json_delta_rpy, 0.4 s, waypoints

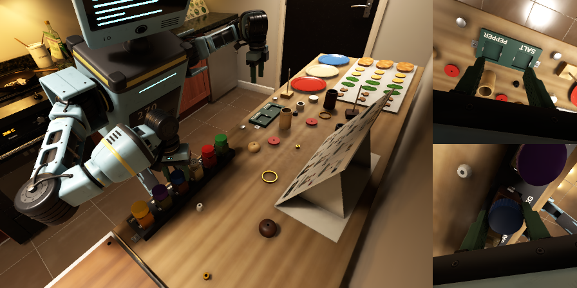R 382 -174 932, 1 -1 -100, -77 -63 0, 49. L 342 379 1040, 1 0 -100, -9 100 0, 58. Base. Camera 843 -455 1479, -53 56 -64, 77 62 -10

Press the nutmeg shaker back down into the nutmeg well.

{"right": {"position": {"x": 0.2, "y": -0.2, "z": -0.8}, "rotation": {"roll": 0.0, "pitch": 0.4, "yaw": 0.0}}, "left": {"position": {"x": 1.7, "y": -0.3, "z": 0.6}, "rotation": {"roll": 0.0, "pitch": 0.1, "yaw": 0.0}}}
